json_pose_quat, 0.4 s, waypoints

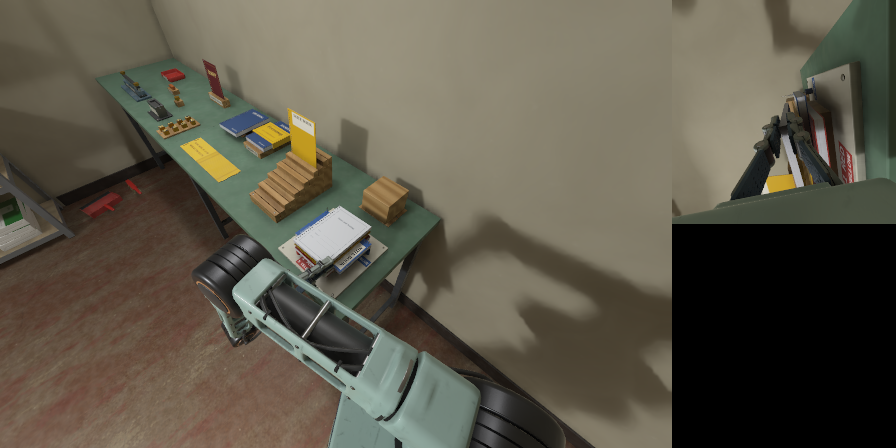R 374 295 92, 83 -56 3, -1 -6 -100, 12. Base. Head 16 50. Camera -6 156 759, 62 18 -77, 28 -96 0
{"arm": {"position": [0.374, 0.295, 0.092], "rotation": [0.318, -0.343, 0.608, -0.642], "gripper": 0.012}, "base": [0.000, 0.000, 0.000], "head": [0.280, 0.873]}

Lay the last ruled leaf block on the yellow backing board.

{"arm": {"position": [0.373, 0.295, 0.092], "rotation": [0.321, -0.340, 0.606, -0.643], "gripper": 0.027}, "head": [0.266, 0.874]}
